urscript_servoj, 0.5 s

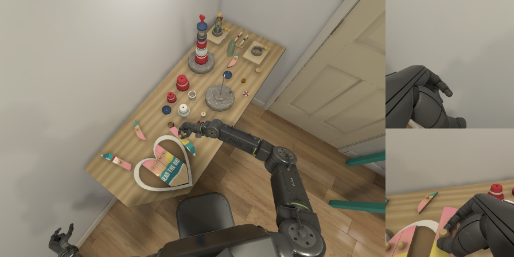R joints 49 28 -69 83 80 -31 30, 534 37 942, -27 68 -69, 93 36 -1, 5, tips 13 26 105, 13 50 105, 5 37 54, -8 36 48, -18 34 44. L joints -47 13 55 119 22 -37 88, 221 601 960, 76 8 -65, 11 -99 0, 24, tips 12 -14 105, 12 -64 105, 5 -37 62, -8 -34 56, -18 -33 50. Torso joints 820. Base. Camera 245 7 1792, 34 -4 -94, -20 -98 -3
servoj([0.8480, 0.4924, -1.2096, 1.4522, 1.3945, -0.5496, 0.5276]) # right
rq_move(239) # right
set_thumb([0.013, 0.026, 0.105]) # right
set_index([0.013, 0.050, 0.105]) # right
set_middle([0.005, 0.037, 0.054]) # right
set_ring([-0.008, 0.036, 0.048]) # right
set_little([-0.018, 0.034, 0.044]) # right
servoj([-0.8289, 0.2205, 0.9569, 2.0850, 0.3894, -0.6470, 1.5351]) # left
rq_move(180) # left
set_thumb([0.012, -0.014, 0.105]) # left
set_index([0.012, -0.064, 0.105]) # left
set_middle([0.005, -0.037, 0.062]) # left
set_ring([-0.008, -0.034, 0.056]) # left
set_little([-0.018, -0.033, 0.050]) # left
set_torso([0.820])
set_base([0.000, 0.000, 0.0000])

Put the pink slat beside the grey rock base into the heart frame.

servoj([0.8097, 0.2516, -1.2287, 1.1941, 1.5977, -0.5941, 0.1294]) # right
rq_move(255) # right
set_thumb([0.014, 0.034, 0.103]) # right
set_index([0.015, 0.042, 0.103]) # right
set_little([-0.018, 0.034, 0.045]) # right
servoj([-0.8306, 0.2197, 0.9572, 2.0860, 0.3908, -0.6454, 1.5348]) # left
rq_move(181) # left
set_ring([-0.008, -0.033, 0.056]) # left
set_little([-0.017, -0.033, 0.050]) # left
set_base([0.000, 0.000, 0.0001])
